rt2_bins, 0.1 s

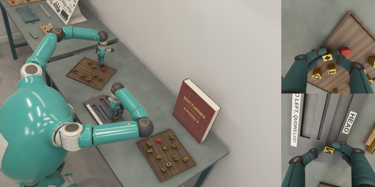R 417 -86 40, 1 0 -100, 95 30 1, 28, tips 0 -23 145, 12 17 144, -12 26 146. L 601 377 32, -1 0 -100, -43 -90 0, 16, tips 0 17 144, 12 -12 145, -12 -19 147. Base. Camera -229 -929 1336, 49 51 -71, 79 -59 12

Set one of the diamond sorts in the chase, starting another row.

0 129 127 133 128 128 128 199 128 128 128 128 130 128 128 127 128 127 126 136 128 127 129 254 128 128 128 128 128 128 128 128 128 128 128 128
